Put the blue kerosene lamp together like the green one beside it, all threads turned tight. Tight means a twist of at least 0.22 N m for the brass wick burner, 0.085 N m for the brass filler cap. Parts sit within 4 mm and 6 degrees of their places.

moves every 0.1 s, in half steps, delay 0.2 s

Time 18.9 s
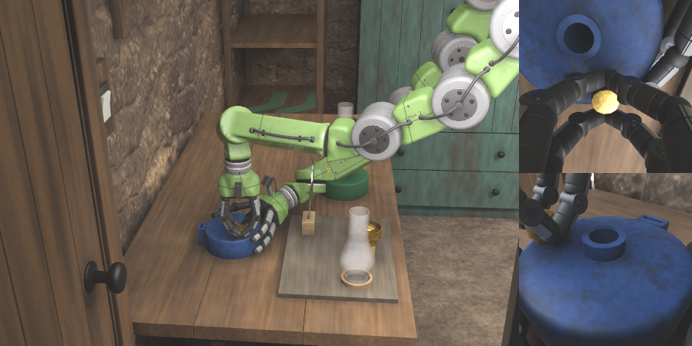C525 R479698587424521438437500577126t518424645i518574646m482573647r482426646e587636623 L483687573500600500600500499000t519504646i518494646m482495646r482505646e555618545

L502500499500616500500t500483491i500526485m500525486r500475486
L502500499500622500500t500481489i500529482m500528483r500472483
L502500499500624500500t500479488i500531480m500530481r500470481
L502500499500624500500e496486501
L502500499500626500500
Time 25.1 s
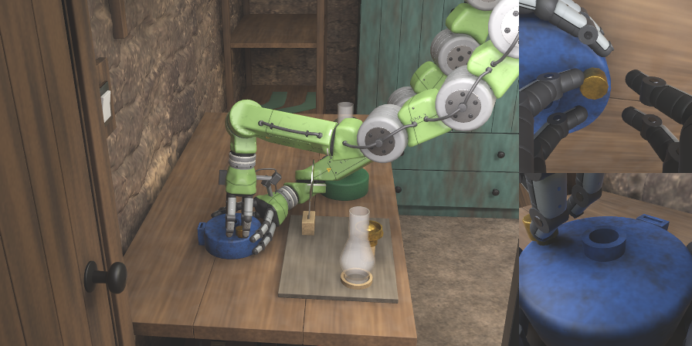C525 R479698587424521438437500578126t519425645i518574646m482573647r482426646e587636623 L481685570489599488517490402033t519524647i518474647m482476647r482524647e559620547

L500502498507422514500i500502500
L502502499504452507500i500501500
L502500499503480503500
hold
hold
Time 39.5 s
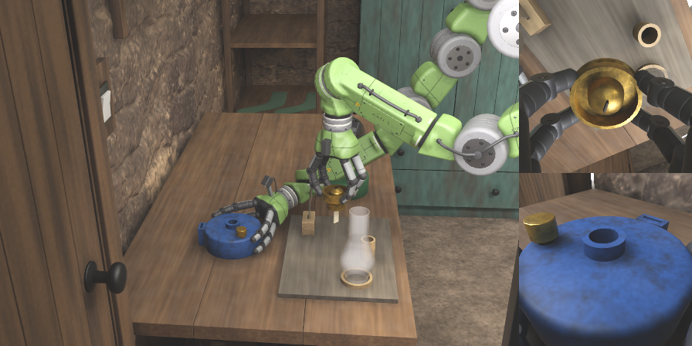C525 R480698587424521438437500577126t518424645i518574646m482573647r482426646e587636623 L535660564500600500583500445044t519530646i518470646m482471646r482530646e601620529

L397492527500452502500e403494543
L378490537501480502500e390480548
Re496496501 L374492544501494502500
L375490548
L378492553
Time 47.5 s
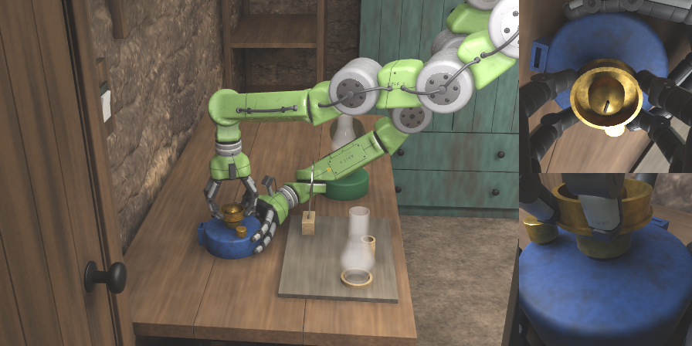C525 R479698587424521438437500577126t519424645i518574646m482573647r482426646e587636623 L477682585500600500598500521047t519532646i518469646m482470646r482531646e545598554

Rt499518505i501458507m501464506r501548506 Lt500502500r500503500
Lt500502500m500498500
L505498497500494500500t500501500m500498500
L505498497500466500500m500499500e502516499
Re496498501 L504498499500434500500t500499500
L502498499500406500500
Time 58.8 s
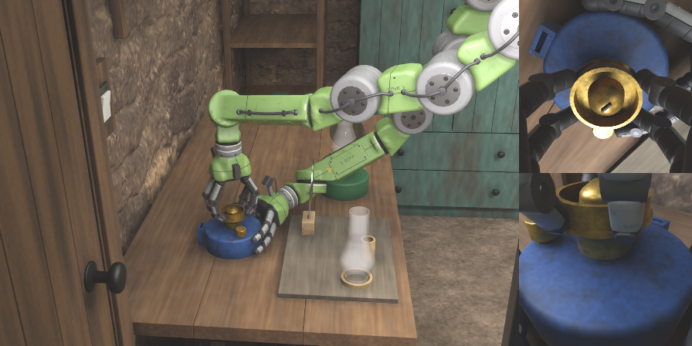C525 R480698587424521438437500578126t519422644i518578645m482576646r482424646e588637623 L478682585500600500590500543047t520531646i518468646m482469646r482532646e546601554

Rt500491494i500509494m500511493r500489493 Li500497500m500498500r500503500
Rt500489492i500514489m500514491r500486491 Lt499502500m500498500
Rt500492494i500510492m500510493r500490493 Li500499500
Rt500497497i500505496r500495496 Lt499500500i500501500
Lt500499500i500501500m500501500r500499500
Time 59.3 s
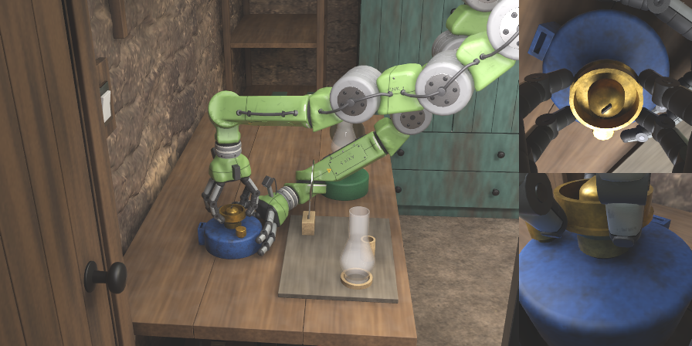C525 R480698587424521438437500577126t519412638i518588638m482586639r482413639e588637623 L478683585500600500591500542053t519535646i518465646m482466646r482535646e546602554

Ri500499501 Lm500501500
hold
L503492497t500503500i500497500m500497500r500503500
L505462497t500510500i500491500m500491500r500509500
L508430500501498502500t500515500i500486500m500485500r500514500
L528416503502490511500t500517500i500482500m500481500r500518500
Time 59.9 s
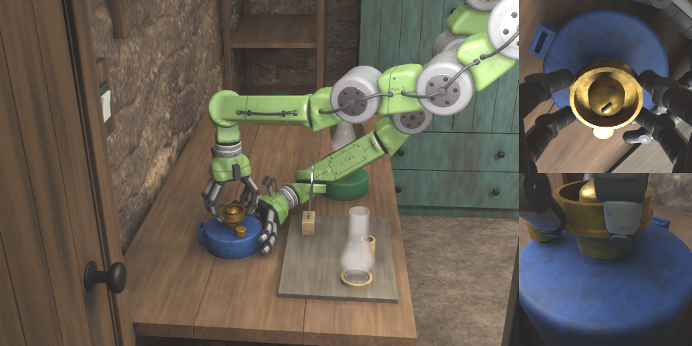C525 R480698587424521438437500577126t519410636i518590636m482590636r482410636e588637623 L478682585500600500590500543055t519536646i518465646m482465646r482536646e546602554

L550418506502484517500t499517500i500481500m500480500r500519500
R504492501 L566424508503478521500t499515500i500482500m500482500r500518500
R505482503 L578426508508472529500t499512500
R504470507 L592430512510466535500
R503454513 L606428513514460538500t500504500
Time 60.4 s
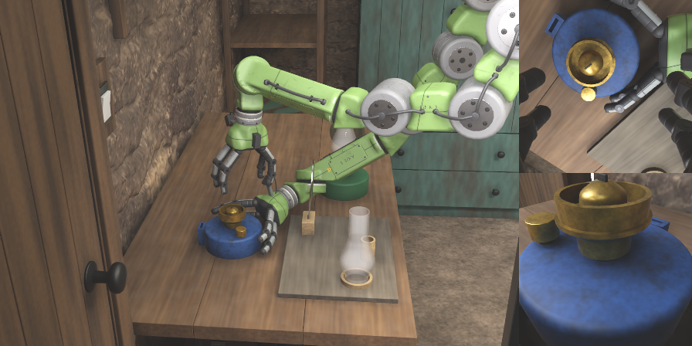C525 R480697587424521438436500577126t519410636i518590636m482590636r482410636e588637623 L487661586486599502584511553105t518560646i518439646m482439647r482561647e561607550

R504434519 L612424514517458541500t500501500
R501412529501504496500e522502503 L618426516523458542500e615546456
R498396534502508492500e522496503 L621432517527460543500t500499500e606544451
R495384538505516487500 L628448516529460544500
R495382540506524483500 L630472515531462542500
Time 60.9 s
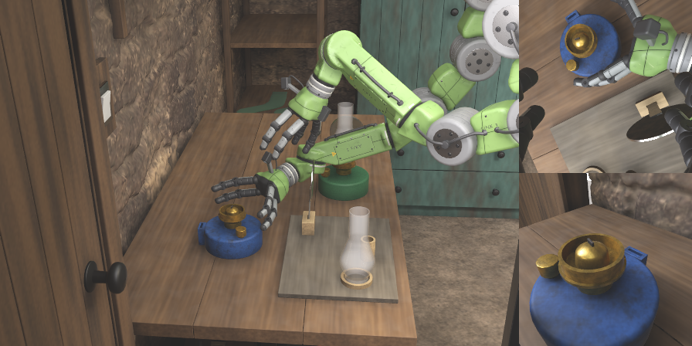C525 R480681592424523439437500578126t519410636i518590636m482590636r482410636e597637624 L513642590450586506553525581114t518565646i518436646m482436646r482564647e593620540

R494382544507528481500 L613522510535466543500
R491384547507530479500 L587576506539470544500
R488392557507530479500 L550614506538476540500
R488400569507530479500 L517622506533482533500
R487418587507532481500 L488598505522490522500
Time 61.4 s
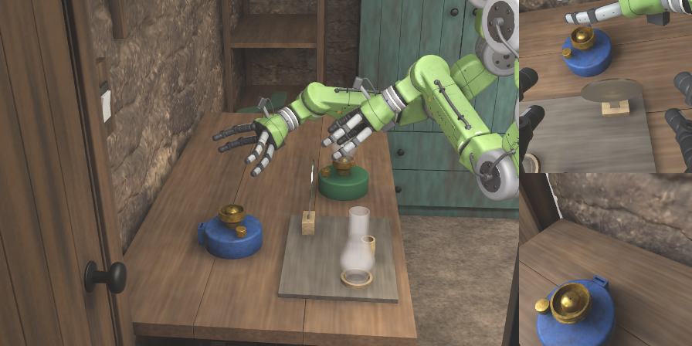C525 R478652604418538458456504590126t519410636i518590636m482590636r482410636e606630624 L540646593419558508517511598113t518565646i518436646m482436646r482564647e612631521

R488434600507532481500 L472562506510496511500
R490456611507532481500 L475530502503498503500
R491472615508532483500 L487510501
R492490611508530485500 L498502500
R492500603507528487500
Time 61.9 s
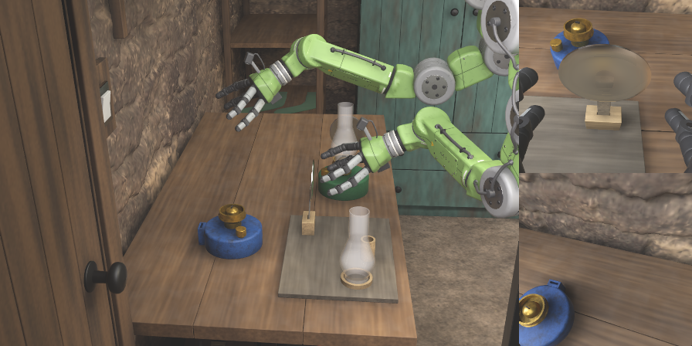C525 R475635630417554483483504598126t519410636i518590636m482590636r482410636e601619626 L535664595412546508509500600113t518565646i518436646m482436646r482565647e613637516

R495508581505524489500
R497508555504518493500
R499504529
hold
hold
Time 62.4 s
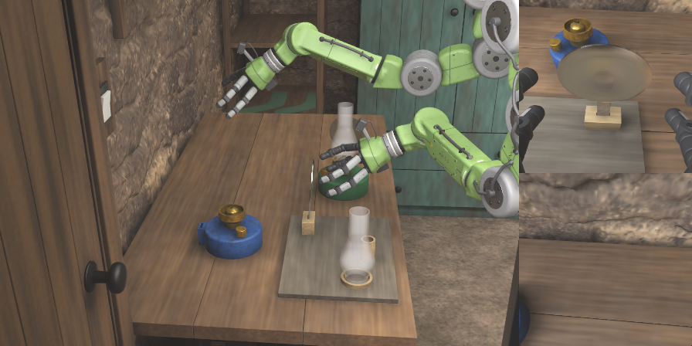C525 R473636652421562502503500600126t519410636i518590636m482590636r482410636e595615630 L535664595412546509510500600113t518565646i518436646m482436646r482565647e613637516

hold
hold
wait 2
R503500497 L500500500
hold
Re500476498
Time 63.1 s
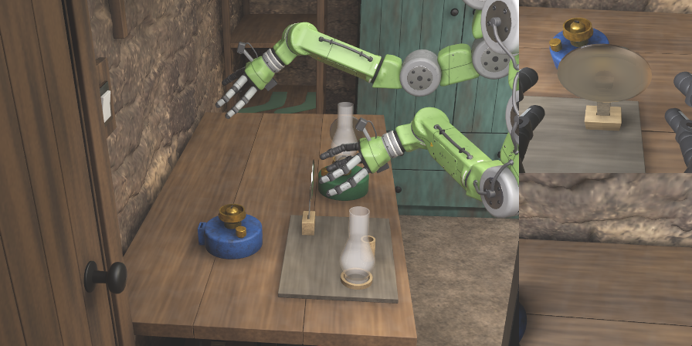C525 R473636652421562503503500600126t519410636i518590636m482590636r482410636e594615630 L535664595412546509510500600113t518565646i518436646m482436646r482565647e613637516

Re500476500
R502498499500500498500e500480498 Le500502500
hold
L500500498
L484510496500506500500
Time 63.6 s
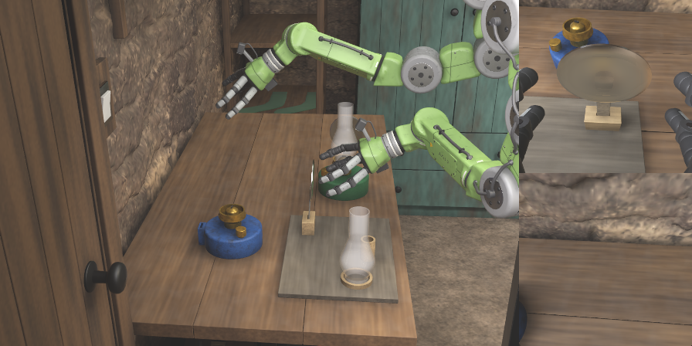C525 R473636652422562503503500600126t519410636i518590636m482590636r482410636e595613630 L535664595412546509510500600113t518565646i518436646m482436646r482565647e613637516

L462518497498510500500t500498500i500503500m500502500r500498500
L449524500498510501500t500495500i500505500m500505500r500495500
L445526505t500495500m500505500r500495500
L449526508t500497500i500501500m500501500r500499500
L453524507t500497501i500507501m500506501r500494501
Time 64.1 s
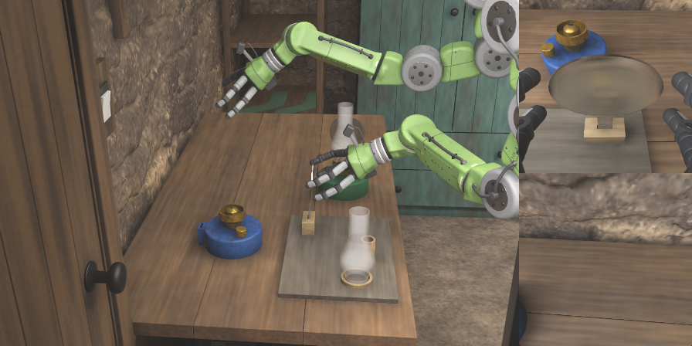C525 R473636652422562503503500600126t519410636i518590636m482590636r482410636e595612630 L527668595412546513515501599107t518562646i518439646m482439646r482562647e614638516

L470516503t500502500i500501500m500501500r500499500
Lt500501500i500503500m500503500r500498500
Lt500499500i500498500m500499500r500501500
L502498499t500498500i500502500m500501500r500499500
Lt500495500i500505500m500505500r500495500
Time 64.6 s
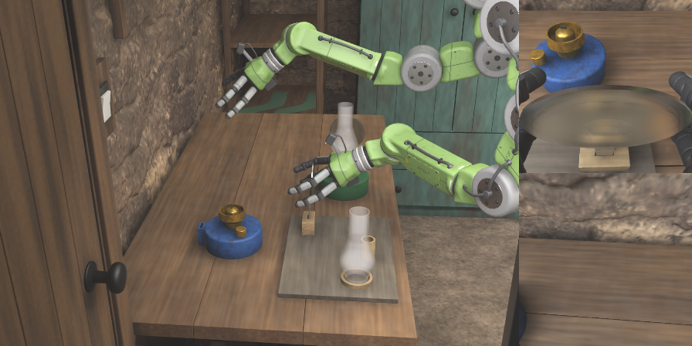C525 R473636652422562503503500600126t519410636i518590636m482590636r482410636e595612630 L518672596412546513515501599102t518561647i518443647m482442647r482558647e612639521

Lt500495500i500505500m500505500r500496500
Lt500495500i500505500m500505500r500496500
Li500505500m500505500r500495500
Lt500498500i500505500m500505500
Lt500498500i500505500m500505500r500495500
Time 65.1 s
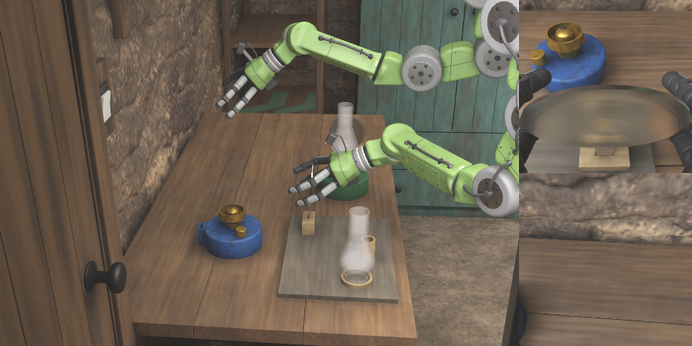C525 R473636652422562503503500600126t519410636i518590636m482590636r482410636e595612630 L518672596412546513515501599091t518554647i518447647m482447647r482554647e612639522

Lt500497500i500505500m500505500r500495500
Lt500496500i500505500m500505500r500495500
Lt500496500i500505500m500505500r500495500
Lt500496500i500505500m500505500r500495500
Lt500496500i500505500m500505500r500495500
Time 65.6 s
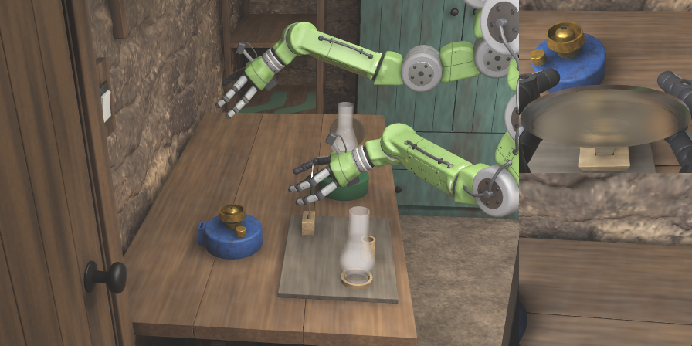C525 R473636652422562503503500600126t519410636i518590636m482590636r482410636e595612630 L518672596412546513515501599079t518550647i518455646m482454647r482547647e612639522

Lt500496500i500505500m500505500r500495500
Lt500496500i500505500m500505500r500495500
Lt500496500i500505500m500505500r500495500
Lt500495500i500505500m500499500r500501500
Lt500495500i500505500m500499500r500501500
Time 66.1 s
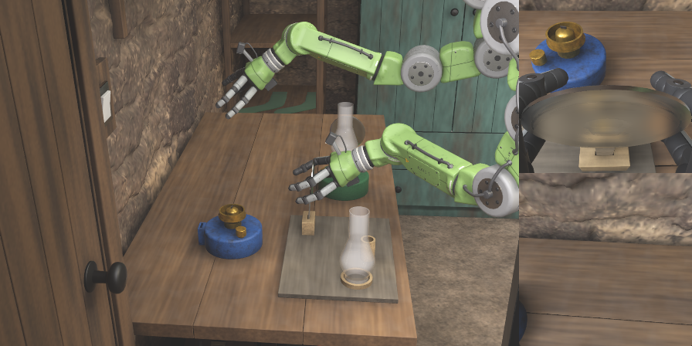C525 R473636652422562503503500600126t519410636i518590636m482590636r482410636e595612630 L518672596412546513515501599067t518544647i518461646m482460647r482541647e612639522

Lt500501500i500505500
Lt500498500m500507500r500493500
Lt500495500i500508499m500513499r500487499
Lt500490499i500511498m500517498r500483498
Lt500491499m500514498
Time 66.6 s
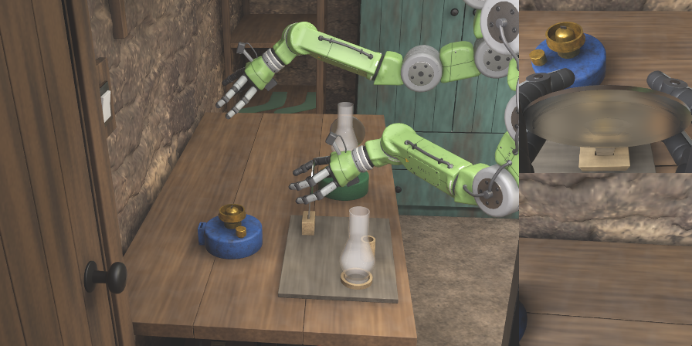C525 R473636652422562503503500600126t519410636i518590636m482590636r482410636e595612630 L518672596412546513515501599059t518541647i518467646m482461647r482540647e612639522

Lr500487498
Lm500511499r500488499
Lt500497500
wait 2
L504482499
L504464499
L504452499
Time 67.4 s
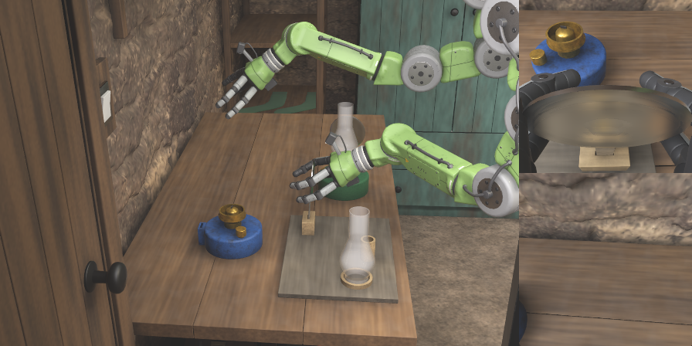C525 R473636652422562503503500600126t519410636i518590636m482590636r482410636e595612630 L518672596412546513515501599048t518536646i518471645m482465646r482537646e612639522

L502448499
L499428498
L486410497500498498500
L455404491
L422410490500498498500
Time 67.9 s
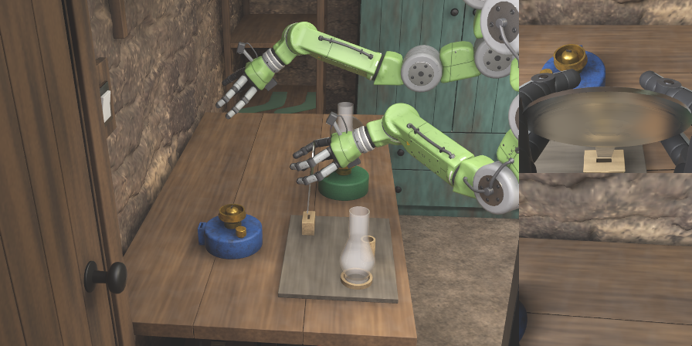C525 R473636652422562503503500600126t519410636i518590636m482590636r482410636e595612630 L518658596412546513515501599048t518535646i518471645m482465646r482537646e612637521

L397426486500498498500
L384442485500498498500
L377456483500496498500
L373470482
R502498499 L371488482500498498500
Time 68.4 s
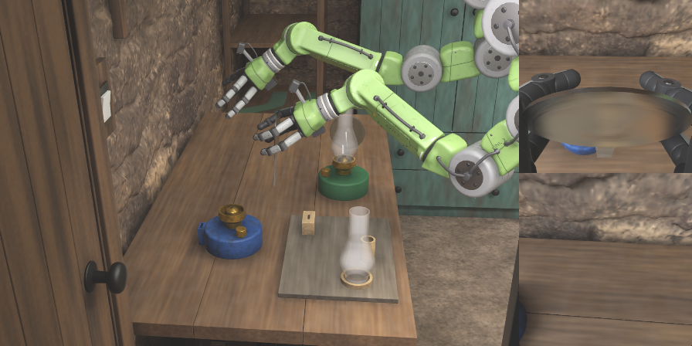C525 R473636652422562503503500600126t519410636i518590636m482590636r482410636e595612630 L495639593413548512514500599048t518535646i518471645m482465646r482537646e603634532

L373506482500498498500
L381532482
L395556485500498498500
L423584488
L452596493500498500500
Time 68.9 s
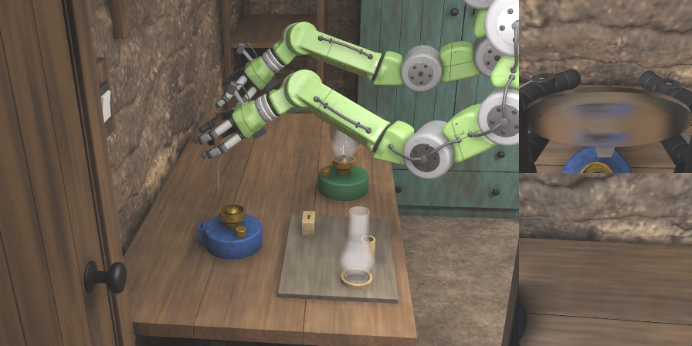C525 R473636652422562503503500600126t519410636i518590636m482590636r482410636e595612630 L462641589414550510511500599048t518535646i518472645m482465646r482537646e582628543

L482588496
L498560500500500500500
L504534499
L504516499i500505500
hold
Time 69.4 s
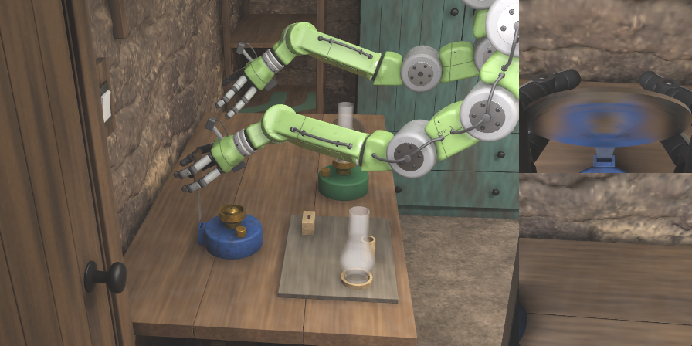C525 R473636652422562503503500600126t519410636i518590636m482590636r482410636e595612630 L452660588414550509510500599048t518535646i518472645m482465646r482537646e574628544

hold
hold
L504500499
L504502499
L504502499
L502504499
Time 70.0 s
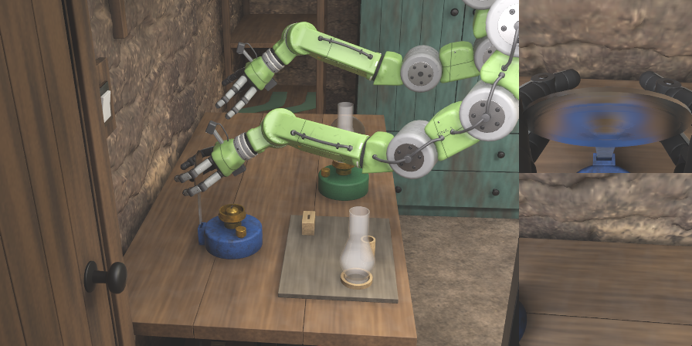C525 R473636652422562503503500600126t519410636i518590636m482590636r482410636e595612630 L452662587414550509510500599048t518535646i518471645m482465646r482537646e574628544

L502508499
L502510499
L502508499
hold
hold
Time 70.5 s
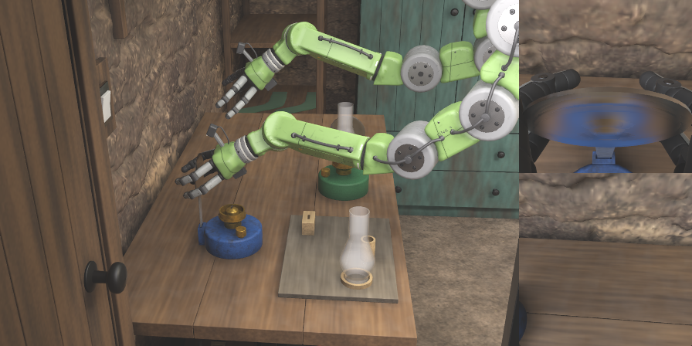C525 R473636652422562503503500600126t519410636i518590636m482590636r482410636e595612630 L452663588414550509510500599048t518535646i518471645m482465646r482537646e574628544

L502496499
L502488499
L502486499
hold
L502494499
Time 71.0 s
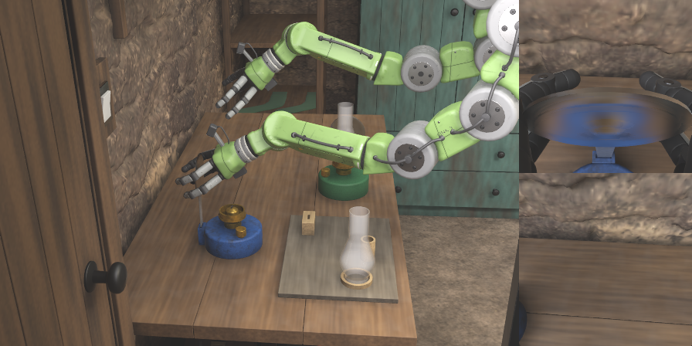C525 R473636652422562503503500600126t519410636i518590636m482590636r482410636e595612630 L453663588414550509510500599048t518535646i518471645m482465646r482537646e574628544

L502494499
hold
hold
L503498497
hold
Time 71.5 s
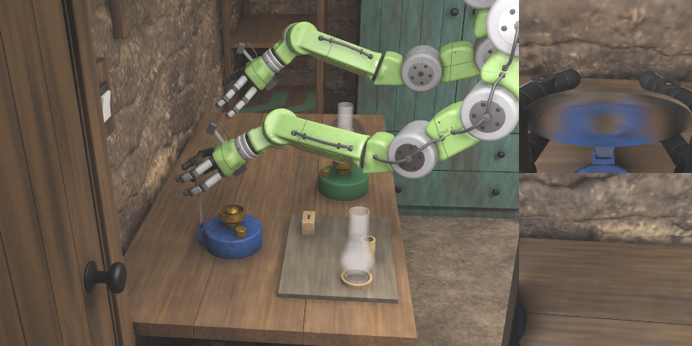C525 R473636652422562503503500600126t519410636i518590636m482590636r482410636e595612630 L453662588414550509510500599048t518535646i518471645m482465646r482537646e574628544

L503498497
L503498497
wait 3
L502500499
L502504499
L502508499
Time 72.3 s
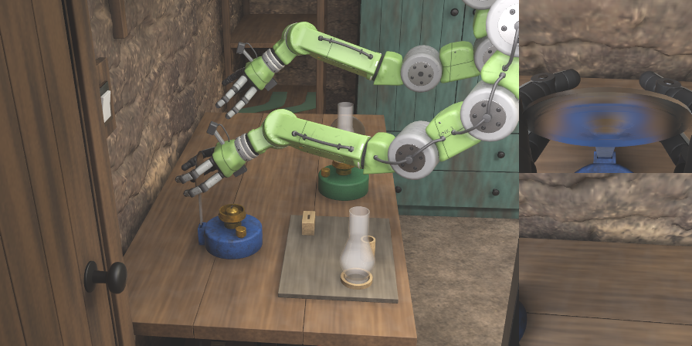C525 R473636652422562503503500600126t519410636i518590636m482590636r482410636e595612630 L453662587414550509510500599048t518535646i518471645m482465646r482537646e575628544

L502510499
L502508499
hold
hold
L500498498
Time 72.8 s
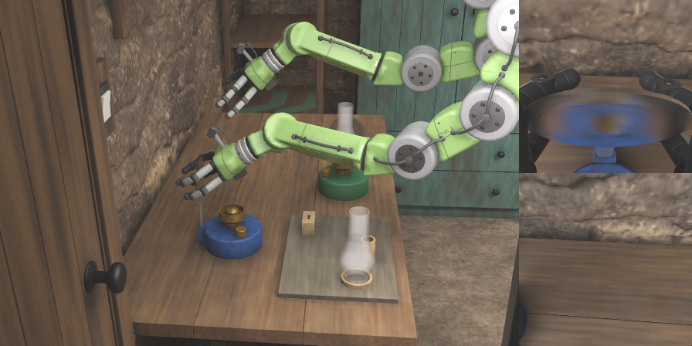C525 R473636652422562503503500600126t519410636i518590636m482590636r482410636e595612630 L453664587414550509510500599048t518535646i518471645m482465646r482537646e574629544

hold
L502498499
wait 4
L502496499
hold
hold
hold
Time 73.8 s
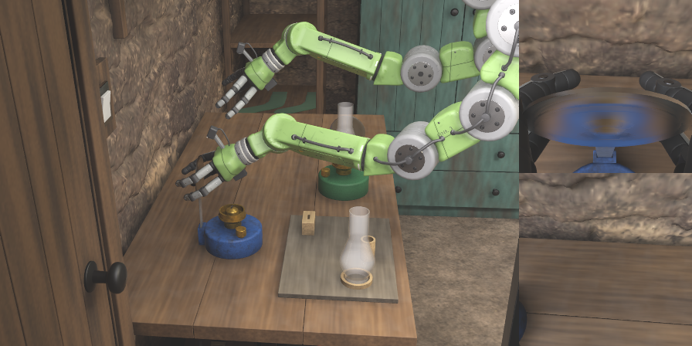C525 R473636652422562503503500600126t519410636i518590636m482590636r482410636e595612630 L453664587414550509510500599048t518535646i518471645m482465646r482537646e574629544

L502516499
L502534499
L504546499
L504540499i500503501m500508499r500491500
L502524499t500499500i500501500m500503500r500497500
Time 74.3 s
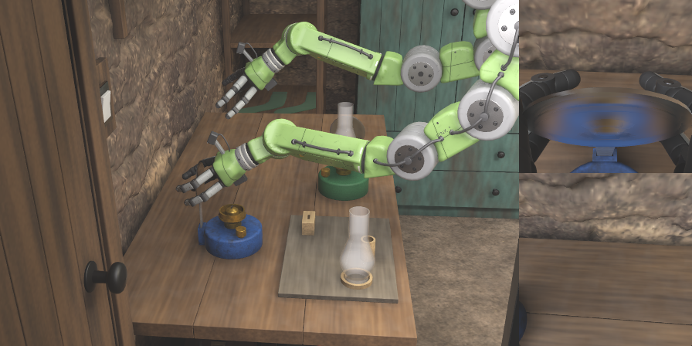C525 R473636652422562503503500600126t519410636i518590636m482590636r482410636e595612630 L453669587414550509510500599048t518535646i518471645m482465646r482537646e574629544

L502506499t500501500i500499500m500499500r500501500
Lt500502500m500499500
Lt500502500i500499500m500499500r500501500
Lt500502500i500498500m500499500r500501500
Lt500506500i500493500m500495500r500504500
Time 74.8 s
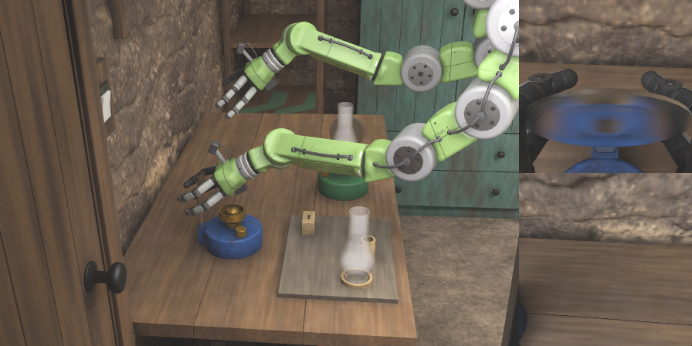C525 R473636652422562503503500600126t519410636i518590636m482590636r482410636e595612630 L453674587414550509510500599052t518537646i518469645m482463646r482540646e574630545

Lt500513501i500482501m500488501r500511501
Lt500520500i500474500m500481500r500519500
Lt500518500i500477501m500479500r500521500
Lt500514500i500481500m500482500r500518500
Lt500511500i500487500m500487500r500512500
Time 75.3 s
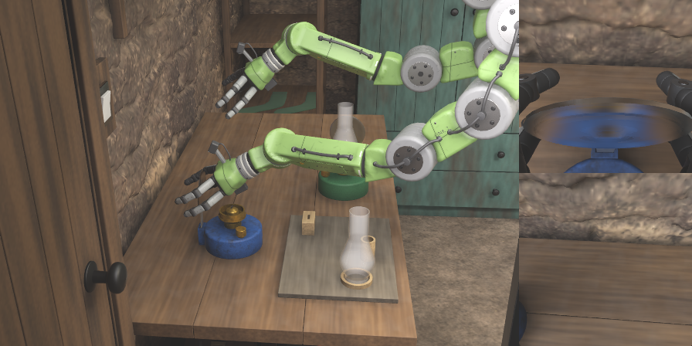C525 R473636652422562503503500600126t519410636i518590636m482590636r482410636e595612630 L453673587414550509510500599088t518554647i518449646m482449647r482553647e574629545

Lt500506500r500505500
Lt500504500
hold
hold
hold
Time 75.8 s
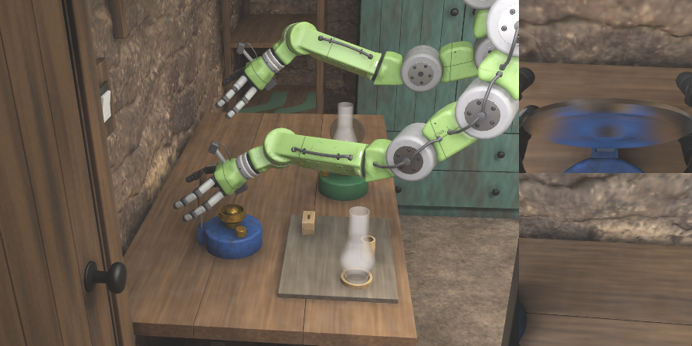C525 R473636652422562503503500600126t519410636i518590636m482590636r482410636e595612630 L453673587414550509510500599118t518567646i518433646m482432647r482568646e574629545

hold
L530482495
L562464492
L591446489
L608436487t500495500i500503500m500503500r500497500
L620440481500496502500t500489500i500509500m500509500r500491500
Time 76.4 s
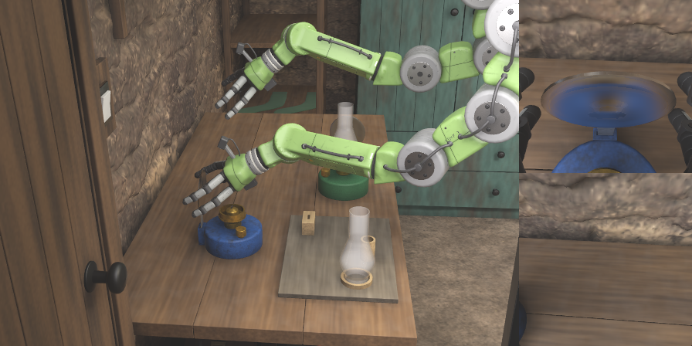C525 R472636652422562503503500600126t519410636i518590636m482590636r482410636e595612630 L461669587414551509510500599119t518568646i518433646m482432647r482568646e579632542

L624452478500492502500t500487500i500512500m500512500r500488500
L627470475500486502500i500512500m500512500r500488500
L629482469500484502500t500495500i500512500m500512500r500488500
L630490465499482504500t500497500i500505500m500511500r500490500
L630496463499480504500t500496500i500505500m500505500r500495500
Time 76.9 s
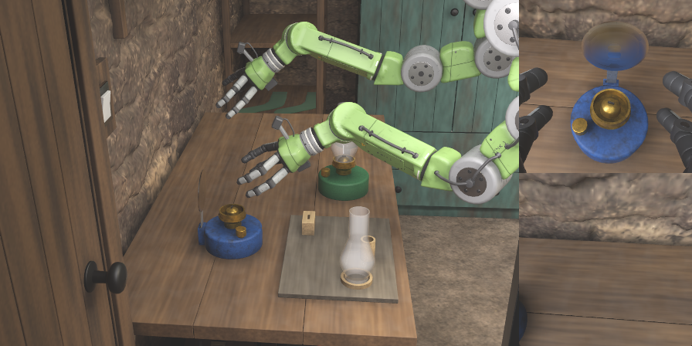C525 R473636652422562503503500600126t519410636i518590636m482590636r482410636e595612630 L492658581413550503504500600093t518555647i518445646m482445647r482555647e602636531

L630498463499480506500t500494500i500504500m500504500r500496500
L630498463499480506500t500502500i500505500m500504500r500496500
L629500461499482504500t500498501i500511500m500511500r500489500
L627500460499482504500t500498500i500501500m500501500r500499500
L627500458499480504500i500503500m500501500r500498500
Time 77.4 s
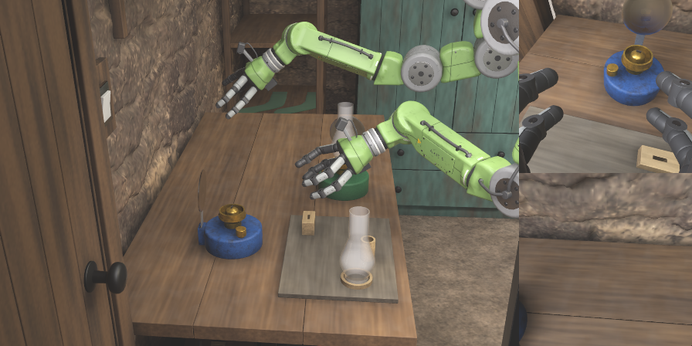C525 R473636652422562503503500600126t519410636i518590636m482590636r482410636e595612630 L525656572412546489488500599082t518551647i518453646m482454647r482546647e617635514

L626500454499480506500t500497499i500496500m500495500r500505500
L621500449499480506500t500498500
L612502443499482506500
L580512431499484504500
L541524421500486502500
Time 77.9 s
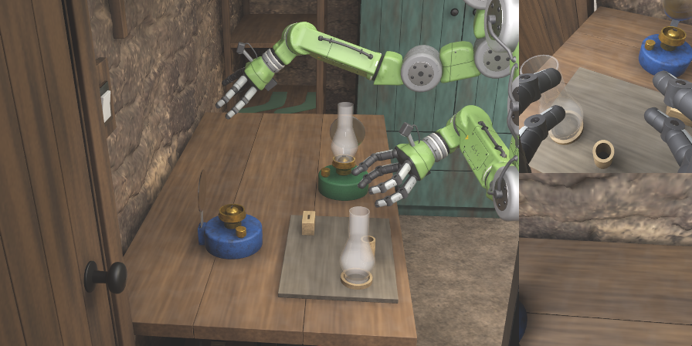C525 R473636652422562503503500600126t519410636i518590636m482590636r482410636e595612630 L557656560413542476473500596076t518547647i518455647m482455647r482545647e612630499

L501526436
L476524461
L475514484
L489506495
hold
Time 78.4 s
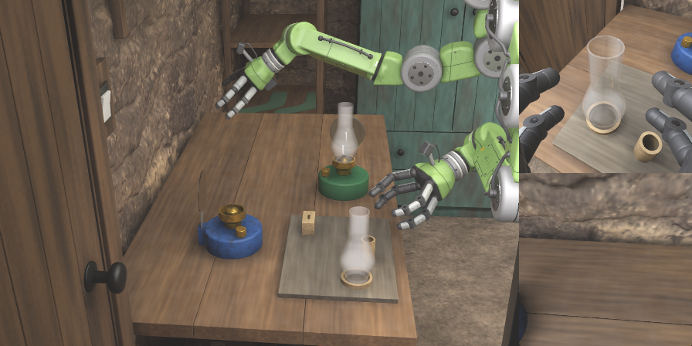C525 R473636652422562503503500600126t519410636i518590636m482590636r482410636e595612630 L561662545414541470466500594076t518546647i518454646m482454647r482546647e606626489

L502500500500500502500
hold
hold
L485506494
L468514488t500497500i500503500m500503500r500497500
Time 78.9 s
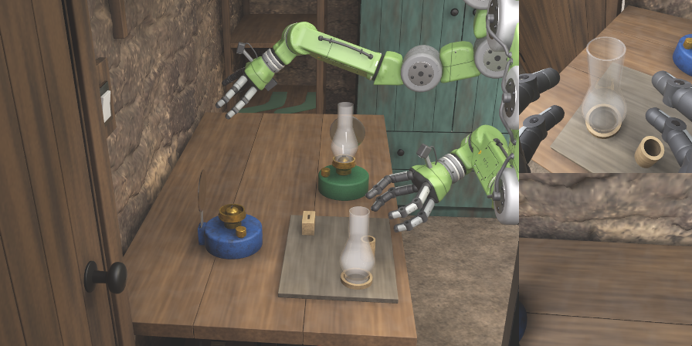C525 R473636652422562503503500600126t519410636i518590636m482590636r482410636e595612630 L560662545414541469466500594076t518546647i518454646m482454647r482546647e608627489

L461518484t500492500i500509500m500508500r500492500
L461520484t500498500i500503500m500503500r500497500
L462520485t500495500i500509500m500509500r500491500
L466518488i500503500m500503500r500497500
L480510491t500495500i500505500m500505500r500495500
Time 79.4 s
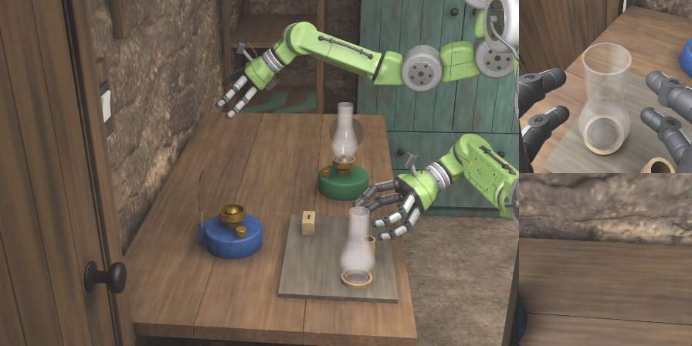C525 R473636652422562503503500600126t519410636i518590636m482590636r482410636e595612630 L551666542414541469466500594066t518541647i518459647m482459647r482541647e615628486

L493502496t500499500i500502500m500502500r500498500
Lt500495499i500508499m500508499r500492499
Lt500498500i500502500m500502500r500498500
Lt500495500i500505500m500505500r500495500
Lt500495500i500504500m500504500r500496500
